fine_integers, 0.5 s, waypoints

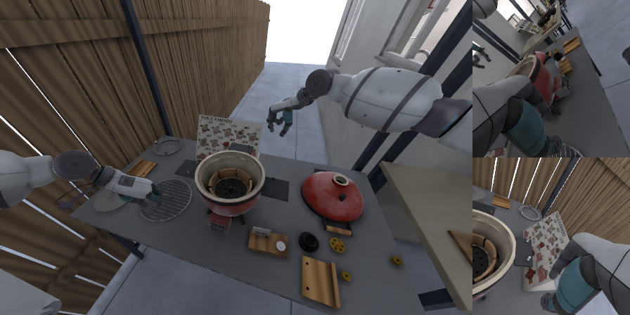R 820 21 359, 0 1 -100, 50 87 1, 17, tips 21 32 153, 23 84 155, 9 54 93. L 413 424 212, 17 0 -99, -33 94 -5, 17, tips 22 -31 153, 23 -84 155, 9 -54 92. Base. Head 16 41. Camera 184 24 733, 72 21 -66, 28 -96 0
81955,2086,35946,8083,30331,103,1699,2097,3173,15340,2265,8397,15466,852,5429,9265,41327,42445,21235,-5119,29283,-394,1712,2155,-3150,15309,2283,-8421,15482,895,-5381,9231,0,0,0,2871,7210

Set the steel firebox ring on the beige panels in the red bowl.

81965,2092,35963,8081,30329,98,1693,2087,3195,15309,2265,8362,15387,848,5418,9264,41357,42411,21254,-5100,29303,-361,1726,2163,-3109,15331,2272,-8401,15480,893,-5388,9249,868,436,238,2859,7208
